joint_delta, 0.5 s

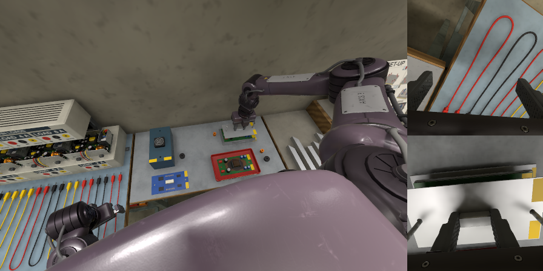R joints 82 58 -116 81 -57 0 -51, 471 -394 75, 0 -1 -100, -25 -97 1, 39. L joints -40 11 2 137 11 -92 5, 279 289 132, 10 15 -98, -18 97 13, 110. Torso joints 869. Base. Camera 118 -29 745, 49 -21 -85, -39 -92 0

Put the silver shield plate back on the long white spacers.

R496499500496506502494514 L500500500500500500501500 B500500500
